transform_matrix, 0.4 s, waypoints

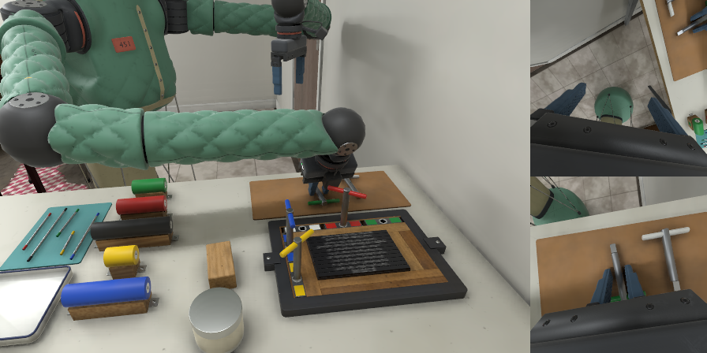R 859 -96 4, -32 32 -89, 72 69 -1, 23. L 672 89 185, 0 0 -100, 0 -100 0, 110. Camera 1120 -696 432, -49 71 -52, 83 55 -4
right matrix: -0.618 0.720 -0.317 0.859 0.645 0.694 0.321 -0.096 0.451 -0.006 -0.893 0.004; gripper: 0.023
left matrix: 1.000 0.000 -0.002 0.672 0.000 -1.000 0.001 0.089 -0.002 -0.001 -1.000 0.185; gripper: 0.110

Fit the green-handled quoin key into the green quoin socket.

right matrix: -0.617 0.720 -0.317 0.858 0.645 0.694 0.320 -0.096 0.450 -0.007 -0.893 0.008; gripper: 0.000
left matrix: 1.000 0.000 -0.001 0.672 0.000 -1.000 0.001 0.089 -0.001 -0.001 -1.000 0.185
